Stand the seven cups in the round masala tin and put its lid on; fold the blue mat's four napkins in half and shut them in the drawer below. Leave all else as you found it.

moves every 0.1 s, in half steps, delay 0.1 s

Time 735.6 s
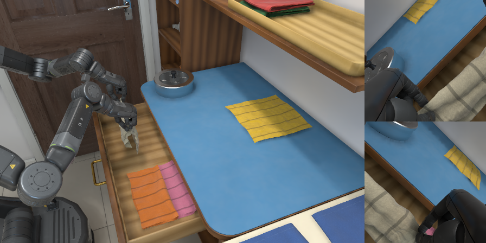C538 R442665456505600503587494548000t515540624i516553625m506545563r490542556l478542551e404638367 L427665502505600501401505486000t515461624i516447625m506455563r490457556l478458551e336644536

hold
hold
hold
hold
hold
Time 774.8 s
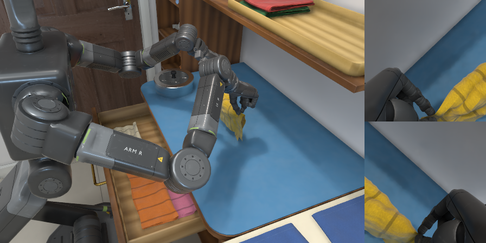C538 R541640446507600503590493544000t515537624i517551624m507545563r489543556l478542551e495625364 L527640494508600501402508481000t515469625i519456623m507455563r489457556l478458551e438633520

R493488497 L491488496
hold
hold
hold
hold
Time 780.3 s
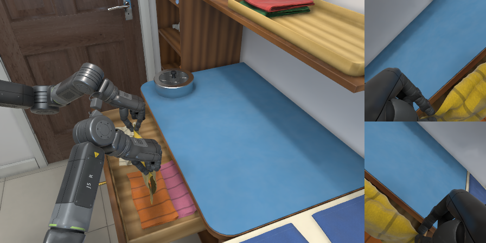C538 R467650387505600502590494544000t515537624i517551624m507545563r489543556l478542551e430633302 L453650435506600501402506481000t515469625i519455623m507455563r489457556l478458551e367640466

R460536487498500504500 L461536485498500504500
R462534486 L462534486
R470526489 L470526489
R479518493 L479518493499500502500
R491508496 L491508496
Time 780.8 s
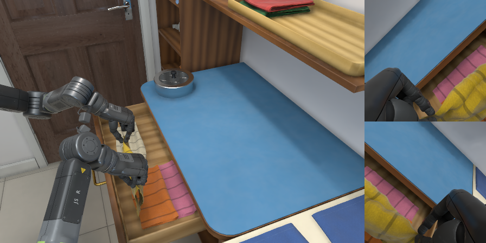C538 R459658384504600502590496544000t515537624i517551624m507545563r489543556l478542551e426638298 L445659432504600500402504481000t515469625i519455623m507455563r489457556l478458551e360645467

R496502498499500502500 L496500498
hold
R498496499
hold
hold
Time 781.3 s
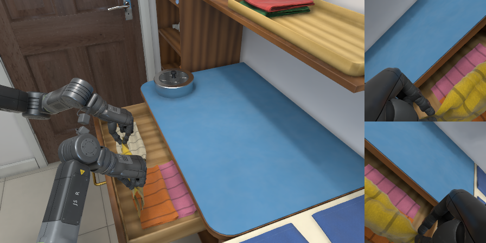C538 R459659384503600501590497544000t515537624i517551624m507545563r489543556l478542551e426638298 L444659432503600500402503481000t515469625i519455623m507455563r489457556l478458551e359646467

hold
hold
hold
hold
hold
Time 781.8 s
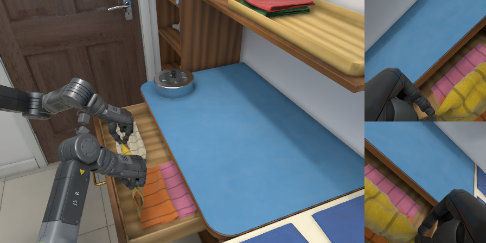C538 R459659384503600501590497544000t515537624i517551624m507545563r489543556l478542551e426638298 L444659432503600500402503481000t515469625i519455623m507455563r489457556l478458551e359646467

R494502498 L496506498
R491508496 L496518498502500501500
R485516494499500502500 L494530498501500503500
R482520492498500504500 L493540495
R482522492 L493546497500500504500
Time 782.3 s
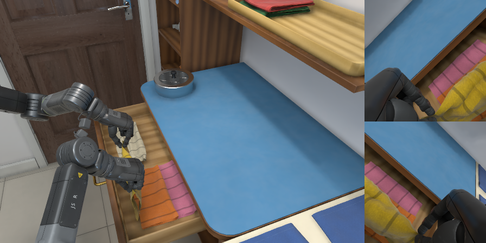C538 R456662383501600501590498544000t515537624i517551624m507545563r489543556l478542551e424640297 L443665431502600500402502481000t515469625i519455623m507455563r489457556l478458551e357648466

R483526495499500502500e491506490 L493546497
R486526496e493506491 L494542498
R491528496 L496542498
R496530498 L498540499
R502528501 L503536499
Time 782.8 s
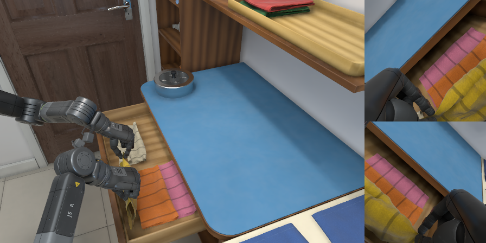C538 R453670382501600500590499544000t515537624i517551624m507545563r489543556l478542551e422642295 L442677431500600501402500481000t515469625i519455623m507455563r489457556l478458551e353651465

R512526503 L510532502
R519526506 L517524505
R525526508 L523520508
R528526510 L525518508
R531526509 L527516509
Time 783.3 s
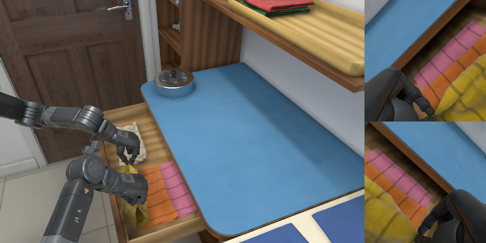C538 R459678384500600500590500544000t515537624i517551624m507545563r489543556l478542551e421644296 L448685433500600501402500481000t515469625i519455623m507455563r489457556l478458551e354652463

R533526510 L528516510
R535526510 L528516510e519492497
R535526510 L528516510
R534528512 L530516511
R534528512 L529516508
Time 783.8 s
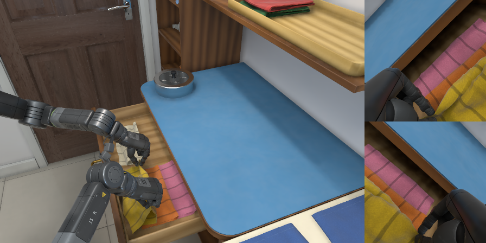C538 R469686387500600500590500544000t515537624i517551624m507545563r489543556l478542551e421644301 L456690436500600501402500481000t515469625i519455623m507455563r489457556l478458551e359651461

R537528511 L528516510
R535526510 L529516508
R533526510 L528516510
R530526511 L527514509
R527522509502500496500e506496518 L521514507500500496500
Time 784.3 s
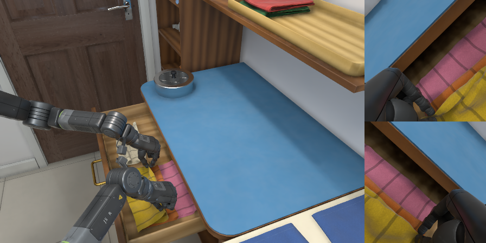C538 R478694390500600500590500544000t515537624i517551624m507545563r489543556l478542551e422644307 L464695438500600500402500481000t515469625i519455623m507455563r489457556l478458551e365650457

R519518506502500494500 L515514504501500494500
R512512503 L509510504
R506508502502500496500 L506504502502500496500
R502502501 L502502501
hold
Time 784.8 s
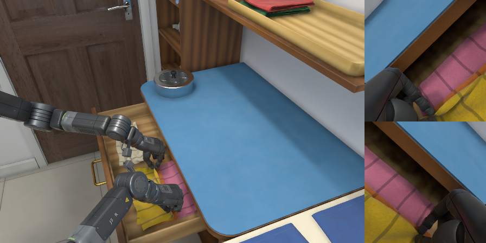C538 R482698391504600501590496544000t515537624i517551624m507545563r489543556l478542551e422645309 L467698439503600501402504481000t515469625i519455623m507455563r489457556l478458551e365650456

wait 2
Rt500504499i500499500m500500501l500499501 Lt501493498i500502499m500500501r500500501
Rt500489501i499515503m500499505r500499504l501498503 L498496499t500507500i497483504m500501505l501502502
Rt500472501i498531502m500499509r501498508l501498506 Lt500522500i496463504m500499507r500501505l500501504
Rt500467500i498535500m500499506r500498505l501498507 Lt500528500i497462502m500501510r500502506l501502505
Ri499526498 Li499471498l500501504
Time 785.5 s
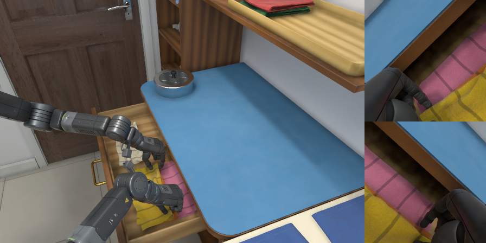C538 R482698391504600501590496544031t515515625i515578627m507544570r490541562l479540557e422645309 L467698439504600501402504481031t515486625i515425628m507456570r490458560l478460555e365650456

Ri500512499m499500504r500500502 Li500485498l500500502
Rl500500501 Lr500500502l500500502
Rm500500503 Lr500500502
Rr500500502 Ll501500502
Lr500500502
Ll501500501
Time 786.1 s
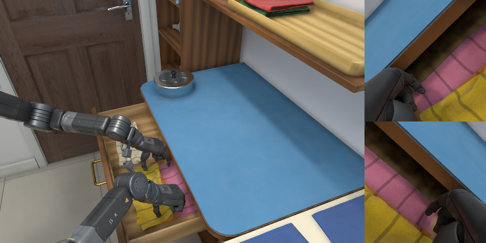C538 R482698391504600501590496544048t515503624i515590626m506544574r490541565l478539559e422645309 L467698439504600501402504481049t515497624i515410626m507457574r490459565l479461559e365650456

R498496499 L496496498
R496496498 Lr500501501
R496496498
R496496498 L496496498
R496494498 L496494498
R494492498 L494492498
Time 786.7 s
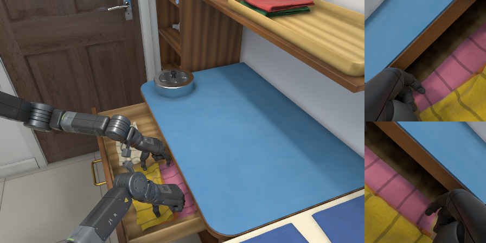C538 R481698391504600501590496544048t515503624i515590626m506544574r490541566l478539559e422645309 L466698439504600501402504481049t515497624i515410626m507457574r490460566l479461559e365650456

R494490498 L494490498
R494490498 L493490497
R494490498 L494488498
R493490497 L494490499
R493490497 L494488498
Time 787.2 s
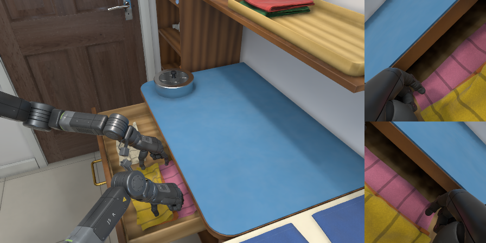C538 R480695391504600501590496544048t515503624i515590626m506544574r490541566l478539559e422644307 L465696439504600501402504481049t515497624i515410626m507457574r490460566l479461559e364651457

R494490498 L493490497
R494488499 L493490497
R492488499 L494490499
R493490497 L494488498
R494490498 L494488498
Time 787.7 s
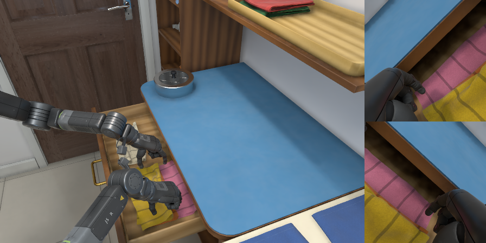C538 R479693390504600501590496544048t515503624i515590626m506544574r490541566l478539559e422644306 L464693438504600501402504481049t515497624i515410626m507457574r490460566l479461559e363650458

R494490498 L493490497
R494490498 L493490497
R493490497 L493490497
R493488497 L493488497
R491486496 L491484496
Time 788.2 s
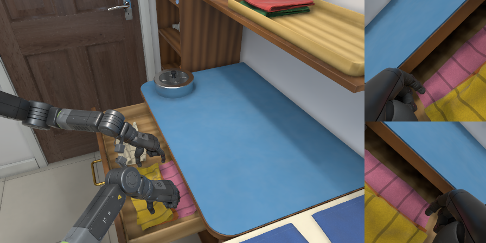C538 R477691390504600501590496544048t515503624i515590626m506544574r490541566l478539559e422644305 L462691438504600501402504481049t515497624i515410626m507457574r490460566l479461559e362651459

R485478496 L485478496
R477468492 L475468492
R472460490 L470460489
R470458489 L468458488
R470458489 L467458490
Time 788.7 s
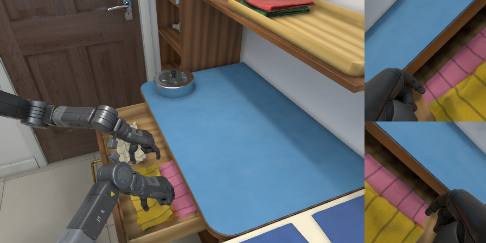C538 R472684388504600502590496544048t515503624i515590626m506544574r490541566l478539559e422644301 L457684436504600501402504481049t515497624i515410626m507457574r490460566l479461559e359650462

R470458489e506490485 L467458490
R472460490e506488487 L470462489
R479468493e503492493 L478470491
R487480494e502496496 L485480494
Re503500499
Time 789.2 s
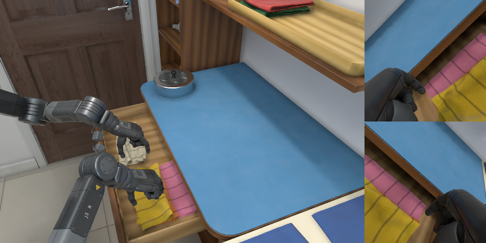C538 R465674386504600502590496544048t515503624i515590626m506544574r490541566l478539559e423642298 L449674433504600501402504481049t515497624i515410626m507457574r490460566l479461559e357649464

hold
hold
hold
hold
R497500501503498499500t500497501i500503500 L498502499500496500500t500498500i500502500
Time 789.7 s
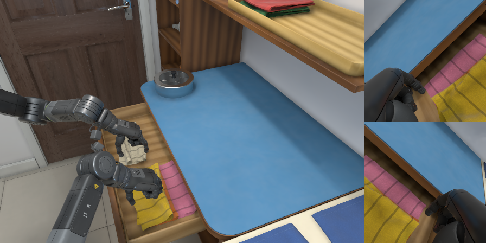C538 R465674386504600501590496544048t515503624i515590626m506544574r490541566l478539559e423642298 L449674433504600501402504481049t515497624i515410626m507457574r490460566l479461559e357650464

R498504504503494497500t500492501i500508500 L499506502500492500500t500492500i500507500e501498498
R498508504505488493500t500487500i500513499 L499510502500488500500t500488500i500511500
R498510506506484492500t500488498i500512498 L498512504500482500500t500489500i500511500
R497512507506484492500 L497516503499480502500t500495500i500506500
R499512506508484492500 L496516505499480502500t501491499i501509499m500500499r500500499
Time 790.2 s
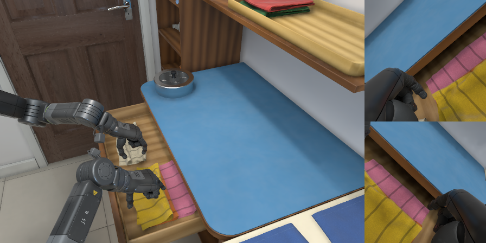C538 R465676387509599506584489553070t515489623i515605624m506544574r490541566l478539559e421643295 L449677434503600501405503469031t515485624i515422626m507457574r490460566l479461559e357651462

R499514506508482492500 L496516505499478502500t500501500i500503500m499500500r501500500
R499512506506482492500 L498516506500478500500t500497500i500502500
R499512506506484492500 L498516506500480500500t501491499i501510498m500500499r500500499
R499512506508484492500 L496516505499480502500t501478495i502522494m500500497r500500497l500500498
R497512507508482492500 L496516505499478502500t500498500i500501500m500499500r499500500l500500501
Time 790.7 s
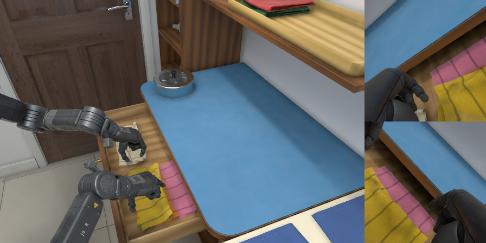C538 R465680390514598514573480565071t515488623i515605624m506544574r490541566l478539559e419643291 L448682436501600501413501451012t516473623i516436623m506457573r490460565l479461559e357654458

R497512507508482492500 L498514506500480500500t499508501i498490502m500500502l500500501
R499512506508484492500 L498516504500480500500i498485503m500500502r500500502
R499514506506484492500 L498516506499480502500
R497518507505488493500 L497518503499482502500i500498500
R494522508503492497500 L497522503500486500500
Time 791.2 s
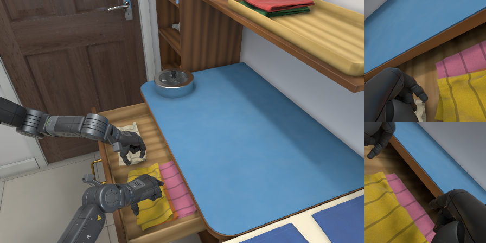C538 R465685392518596522561471574071t515488623i515605624m506544574r490541566l478539559e418644288 L448687437500600500424500435025t515481624i515426625m506457574r490460566l479461560e358656453

R492528508 L497528501
R491530507 L499532502500498500500
R490532509501500498500 L500534500
R492528508 L498532499e496504500
R493524506 L498528499
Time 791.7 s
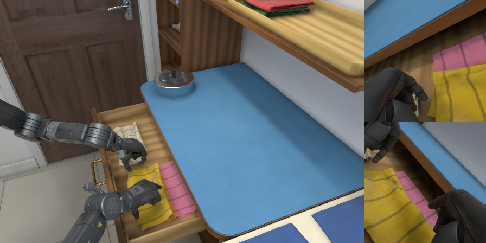C538 R464693394519595523560470574071t515488623i515605624m506544574r490541566l478539559e415648290 L448696437500600500426500433025t515481624i515426625m506457574r490460566l479461560e357658451

R497516503 L497522501
R497512501 L498516499
R498510499 L498510499
R498510499 L500508500
R498508499e504498502 L500508500
